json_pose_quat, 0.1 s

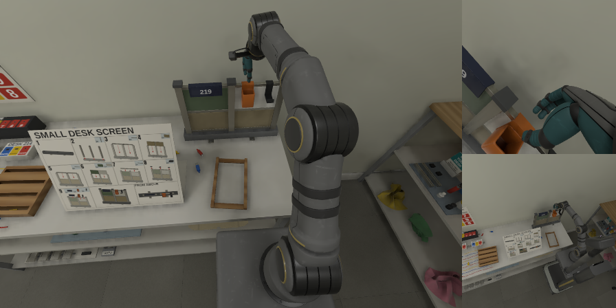R 631 57 306, 1 -3 -100, 100 5 1, 31, tips 13 17 105, 18 61 105, 4 61 105. Base. Camera 13 154 694, 59 -4 -81, -6 -100 0
{"arm": {"position": [0.631, 0.057, 0.306], "rotation": [0.013, 0.688, 0.726, -0.005], "gripper": 0.031, "thumb": [0.013, 0.017, 0.105], "index": [0.018, 0.061, 0.105], "middle": [0.004, 0.061, 0.105]}, "base": [0.000, 0.000, 0.000]}

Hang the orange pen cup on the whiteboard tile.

{"arm": {"position": [0.594, 0.057, 0.333], "rotation": [0.013, 0.687, 0.726, -0.006], "gripper": 0.035, "thumb": [0.013, 0.013, 0.105], "index": [0.018, 0.066, 0.105], "middle": [0.004, 0.065, 0.105]}}
